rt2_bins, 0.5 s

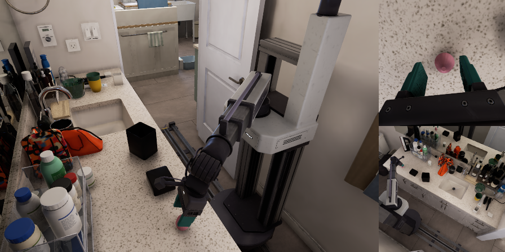R 560 337 71, 35 -8 -93, -22 -97 -1, 58. Base. Camera 741 764 698, -36 -75 -56, -90 43 0

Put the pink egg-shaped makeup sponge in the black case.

0 128 128 113 128 128 128 98 128 128 128
